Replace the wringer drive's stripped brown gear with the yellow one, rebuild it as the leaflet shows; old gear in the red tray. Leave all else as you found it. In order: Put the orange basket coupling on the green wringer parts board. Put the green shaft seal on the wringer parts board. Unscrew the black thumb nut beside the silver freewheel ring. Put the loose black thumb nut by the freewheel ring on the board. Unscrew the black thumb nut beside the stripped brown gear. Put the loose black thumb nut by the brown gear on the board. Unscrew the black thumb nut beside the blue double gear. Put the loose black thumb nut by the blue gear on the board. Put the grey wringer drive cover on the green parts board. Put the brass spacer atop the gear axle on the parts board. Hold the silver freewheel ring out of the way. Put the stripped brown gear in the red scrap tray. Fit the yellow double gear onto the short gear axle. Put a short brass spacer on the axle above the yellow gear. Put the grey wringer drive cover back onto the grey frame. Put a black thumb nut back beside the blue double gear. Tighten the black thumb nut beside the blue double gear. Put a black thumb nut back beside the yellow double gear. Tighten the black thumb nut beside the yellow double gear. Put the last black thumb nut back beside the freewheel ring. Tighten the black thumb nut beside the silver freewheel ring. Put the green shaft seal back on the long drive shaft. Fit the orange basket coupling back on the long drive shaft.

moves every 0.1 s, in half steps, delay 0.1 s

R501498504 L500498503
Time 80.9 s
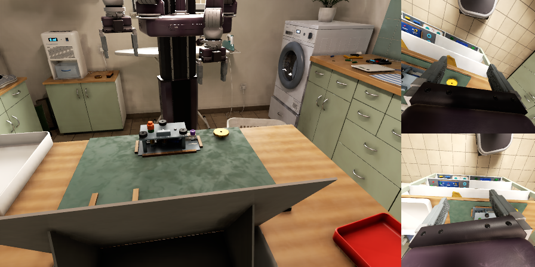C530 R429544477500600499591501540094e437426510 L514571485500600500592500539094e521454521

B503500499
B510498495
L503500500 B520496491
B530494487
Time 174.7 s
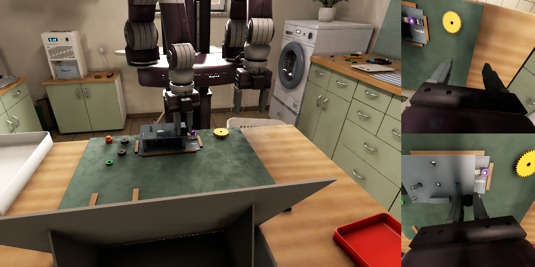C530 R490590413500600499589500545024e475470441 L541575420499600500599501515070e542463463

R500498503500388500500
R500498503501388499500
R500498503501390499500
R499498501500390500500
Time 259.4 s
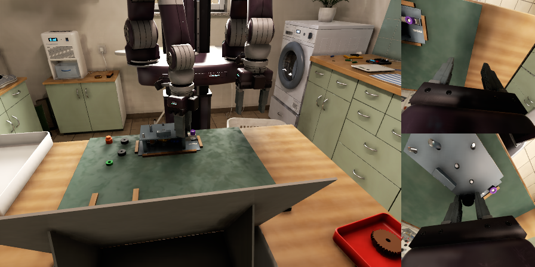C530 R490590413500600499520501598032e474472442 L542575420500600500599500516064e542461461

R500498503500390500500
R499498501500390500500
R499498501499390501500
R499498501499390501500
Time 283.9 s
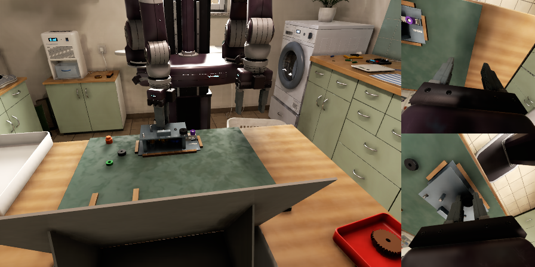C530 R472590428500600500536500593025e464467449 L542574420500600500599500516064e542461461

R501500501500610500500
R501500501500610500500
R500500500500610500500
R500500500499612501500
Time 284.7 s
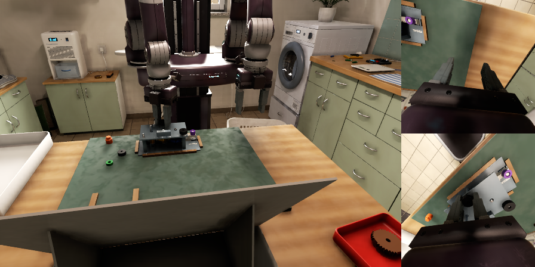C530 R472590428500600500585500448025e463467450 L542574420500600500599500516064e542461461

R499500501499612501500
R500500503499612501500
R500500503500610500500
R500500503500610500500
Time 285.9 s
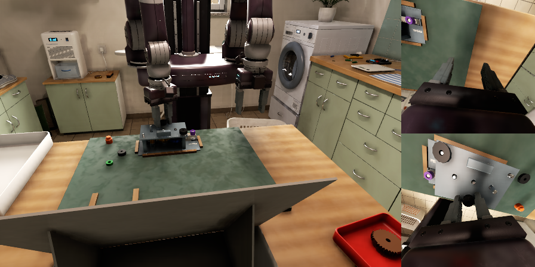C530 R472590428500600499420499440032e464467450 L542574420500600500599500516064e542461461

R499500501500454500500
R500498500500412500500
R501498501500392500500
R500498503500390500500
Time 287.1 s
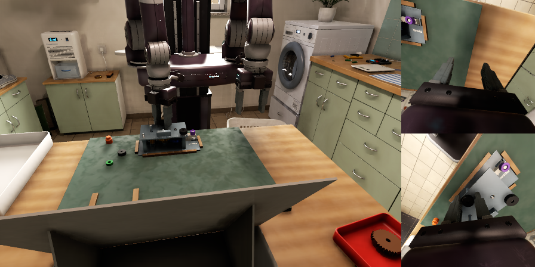C530 R472590428500600499592500461032e464467449 L542575420500600500599500516064e542461461

R500498503500390500500
R500500503500390500500
R500500503500390500500
R499498501500388500500
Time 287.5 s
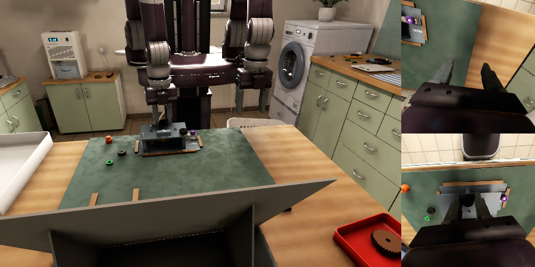C530 R472590428500600499587500550032e464467448 L542575420500600500599500516064e542461461

R499498501500388500500
R500498503500390500500
R500498503500390500500
R500498503500390500500
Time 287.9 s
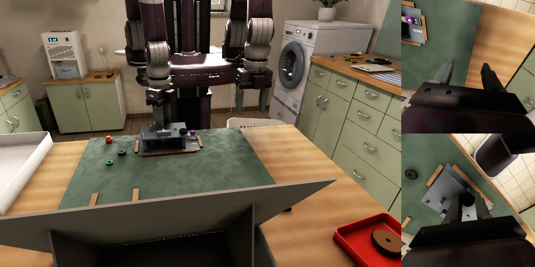C530 R472590428500600500522500598032e464467448 L542575420500600500599500516064e542461461

R499500501500390500500
R499500501500388500500
R499498501500388500500
R501498501500390500500
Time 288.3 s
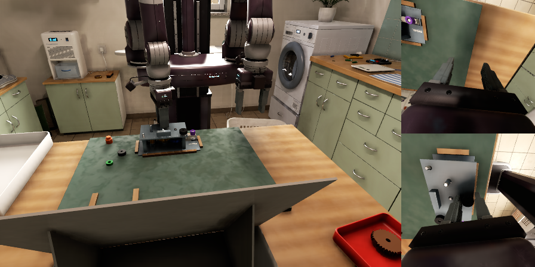C530 R472590428500600500443500582032e464467448 L542575420500600500599500516064e542461461

R501498501499390499500
R500498503499390499500
R499498501500390500500
R500498503500396500500
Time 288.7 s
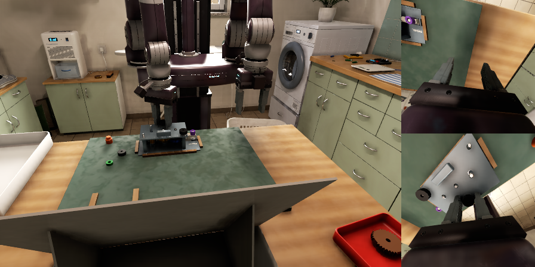C530 R472590428500600500403500524032e464467448 L542575420500600500599500516064e542461461

R500498503499434499500
hold
R499500501500498500500
hold
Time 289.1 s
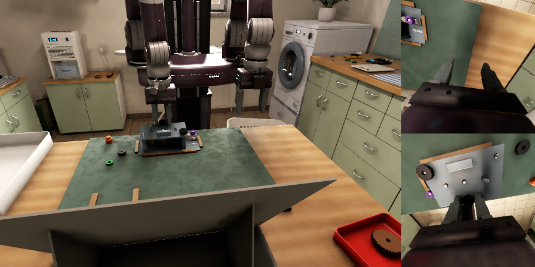C530 R472590428500600499401500484032e464467448 L542575420500600500599500516064e542461461

hold
R500498503500500500488
hold
hold
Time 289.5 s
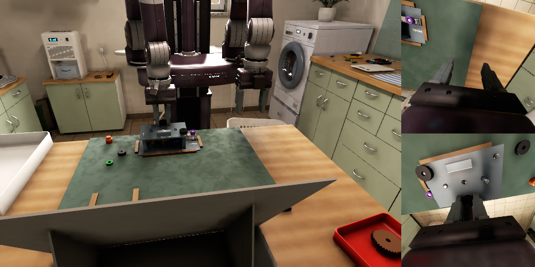C530 R472591428500600500401500484024e464467448 L542575420500600500599500516064e542461461

hold
R500498503500508500493
R500498503500546500504
R500498503500588500500
R500498503500608500500
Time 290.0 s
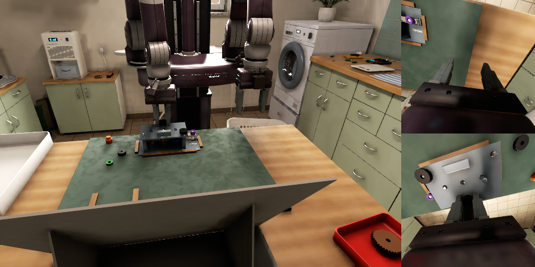C530 R472591428500600500400500508024e464467448 L542575420500600500599500516064e542461461

R500498503499610501500
R500498503499610501500
R501498501500610500500
R501498501500610500500
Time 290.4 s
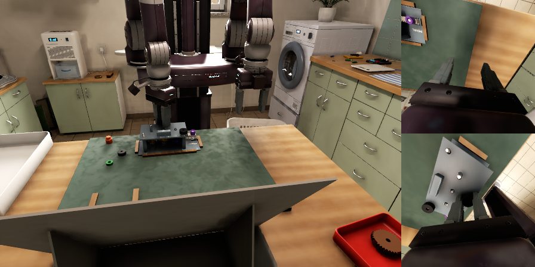C530 R472591428500600499438501578024e464467448 L542575420500600500599500516064e542461461

R501498501500610500500
R501498501500612500500
R501498501500612500500
R501498501500610500500
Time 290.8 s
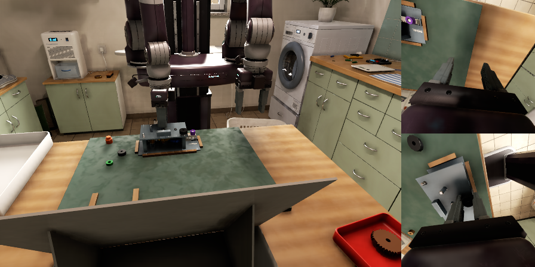C530 R472591428500600499516501599024e464467448 L542575420500600500599500516064e542461461

R501498501500610500500
R501498501500612500500
R501498501500610500500
R501498501500610500500
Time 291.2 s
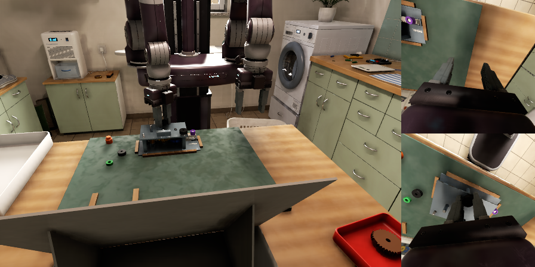C530 R472591428500600500577500564024e464467448 L542575420500600500599500516064e542461461

R501498501500610500500
R501498501499612501500
R500498503499612501500
R500498503500610500500
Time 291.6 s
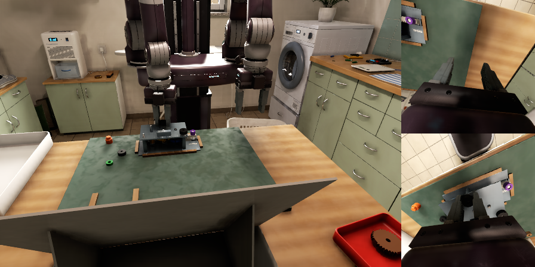C530 R472591428500600500599500486024e464467448 L542575420500600500599500516064e542461461

R500498503500610500500
R500498503500610500500
R500498503500610500500
R500498503499612501500
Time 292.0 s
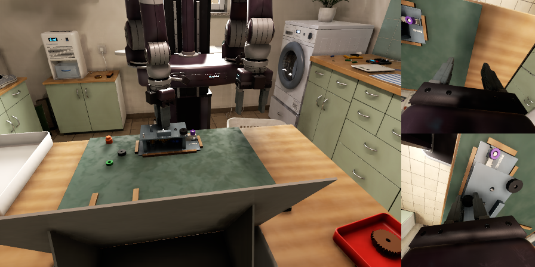C530 R472591428500600500548500413024e464467448 L542575420500600500599500516064e542461461

R500498503499612501500
R500498503500610500500
R499498501500610500500
R499498501500610500500
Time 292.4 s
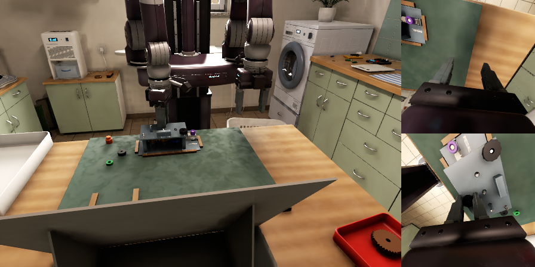C530 R472591428500600500478500403024e464467448 L542575420500600500599500516064e542461461

R500498503500602500510
R500498503500564500507
R501498501500518500500
R500498500499462501500
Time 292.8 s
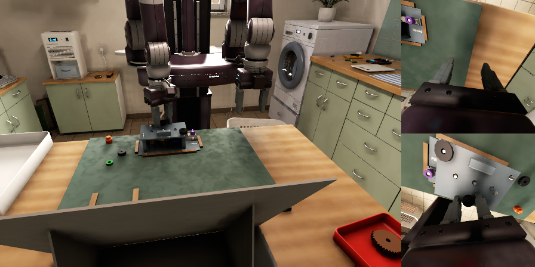C530 R472591428500600500421500439031e464467448 L542575420500600500599500516064e542461461

R499498501500420500500
R500498503500404500500
R500500503500400500500
R500500503500400500500
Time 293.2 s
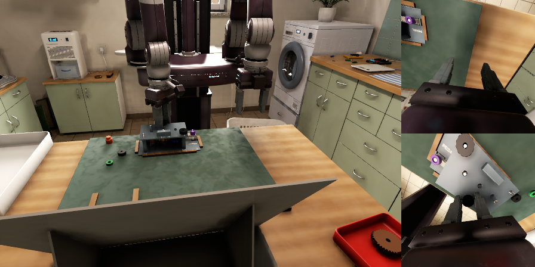C530 R472591428500600500457499410031e464467448 L542575420500600500599500516064e542461461

R500498503500402500500
R500498503500402500500
R499498501500400500500
R499498501501400499500
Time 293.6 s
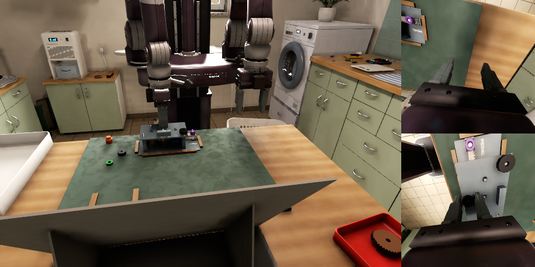C530 R472591428500600499539499408031e464467448 L542575420500600500599500516064e542461461

R500498503501402499500
R500500503500402500500
R500500503500400500500
R501498501500400500500
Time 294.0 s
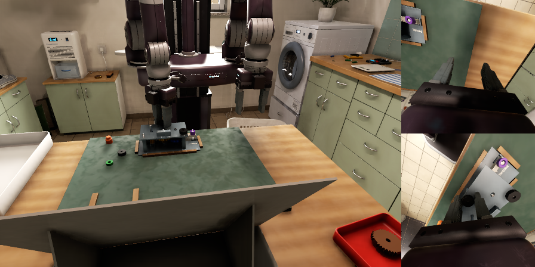C530 R472591428500600500591500458031e464467447 L542575420500600500599500516064e542461461

R500498500500400500500
R499498501500400500500
R499498501500408500500
R500498503500442500500
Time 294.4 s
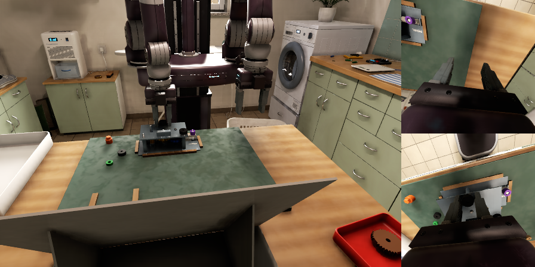C530 R472591428500600500595500530031e464467447 L542575420500600500599500516064e542461461

R500498503500478500500
hold
R499498501500502500488
hold
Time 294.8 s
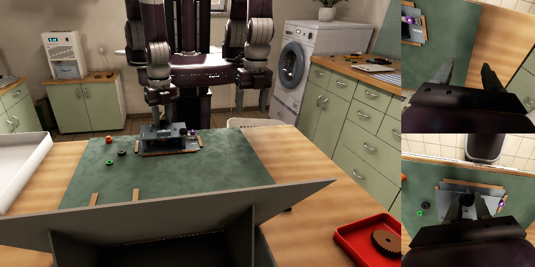C530 R472591428500600500588500547031e464467447 L542575420500600500599500516064e542461461

R500500503
hold
R500500503500506500500
R500500503500544500493
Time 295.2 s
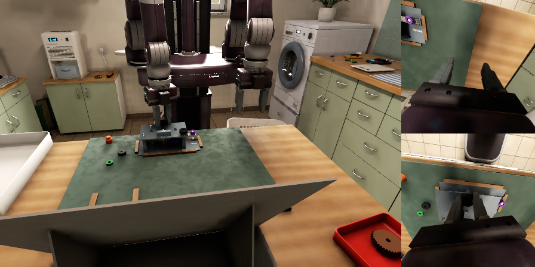C530 R472591428500600500589500546025e464467447 L542575420500600500599500516064e542461461

R500500503500586500504
R500500503500604500500
R500500503499608501500
R500500503499608501500
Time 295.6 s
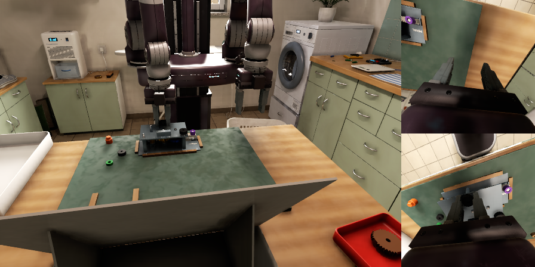C530 R472591428500600500599500486025e464467447 L542575420500600500599500516064e542461461

R501500501500608500500
R501500501500608500500
R501500501500606500500
R501500501500608500500
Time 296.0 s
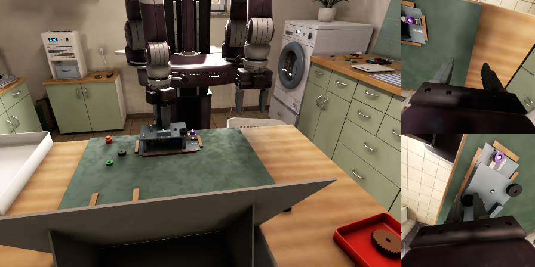C530 R472591428500600500558500419025e464467447 L542574420500600500599500516064e542461461

R501500501500608500500
R501500501499608501500
R501500501499600501500
R501500501500564500500
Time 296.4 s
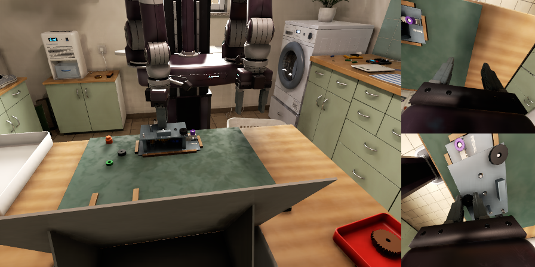C530 R472591428500600499492499400025e464467447 L542574420500600500599500516064e542461461

hold
hold
hold
R499500501500530500500
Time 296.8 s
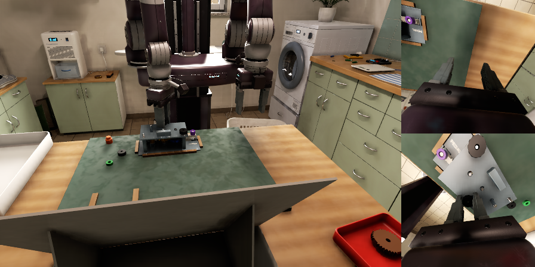C530 R472591428500600500465500406024e465467447 L542575420500600500599500516064e542461461

R499500501500554500500
R497500503500542500500
hold
hold
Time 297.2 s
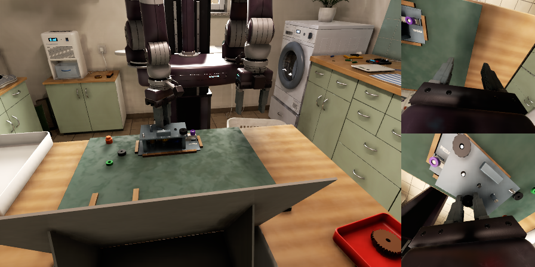C530 R472591428500600500442500418024e464467447 L542575420500600500599500516064e542461461

R500500503500502500510
hold
R499496501499494501500
R499480501500460500500
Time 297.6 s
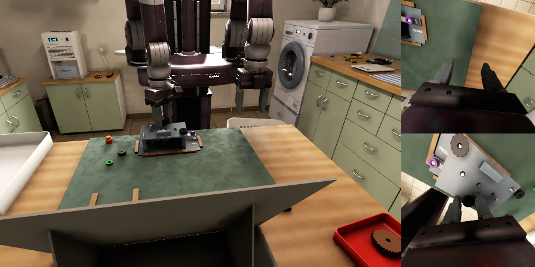C530 R472591428500600500441500419034e464467447 L542575420500600500599500516064e542461461

R499466501500424500500
R496462498500406500500
R486468491500402500500
R466482474501400499500
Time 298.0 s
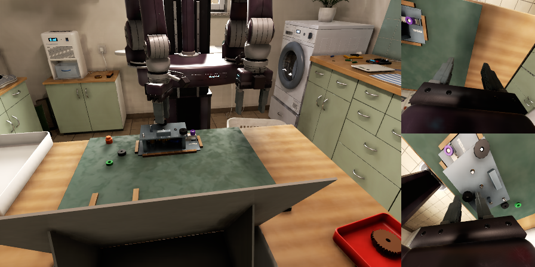C530 R471584427500600499494499400034e461462452 L542574420500600500599500516064e542461461

R447492459501398499503
R438498451500396500500
R435500448499392501503
R435504448499392501500
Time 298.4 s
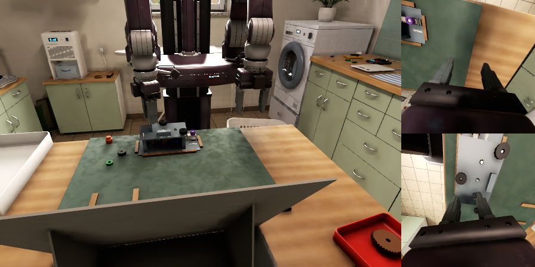C530 R460583418501600500565499424039e454463447 L542575420500600500599500516064e542461461

R435512451499392501500
R442526456499392501500
R451540460499394501503
R462554470499410501500
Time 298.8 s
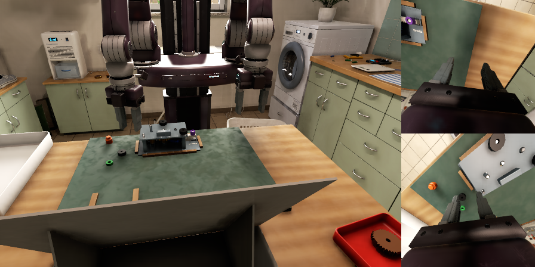C530 R448586409501600500599499485039e448467441 L542574420500600500599500516064e542461461

R473558481499432501500
R486542494499462501500
R496522498
R501510501
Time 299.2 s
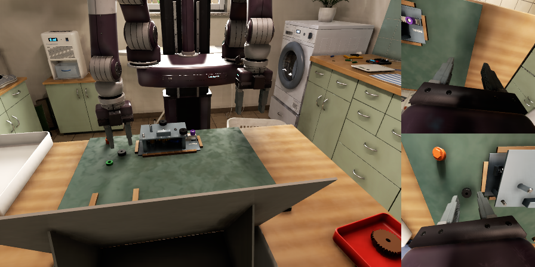C530 R442596404501600500593499536042e444475432 L542575420500600500599500516064e542461461

R501504501
R500500503499500501500
R500500503
hold
